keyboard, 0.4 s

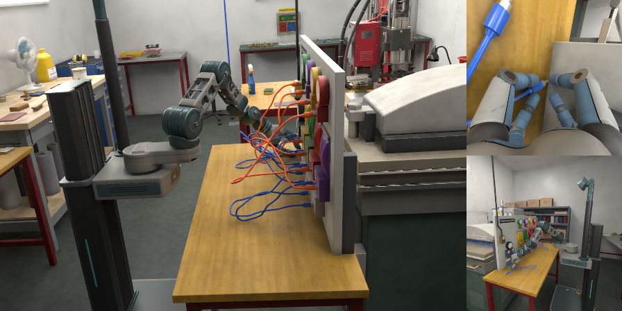R 224 693 1814, 72 69 8, 56 -51 -65, 34, tips 0 -26 157, 27 0 157, 0 27 158, -26 0 157. Base. Camera 1522, -3 36 93, 100 7 0

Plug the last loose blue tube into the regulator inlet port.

> d1 f2 w1 q2 l1 x17 thumb 0 12 1 index -12 0 0 middle 0 -11 0 ring 12 0 0
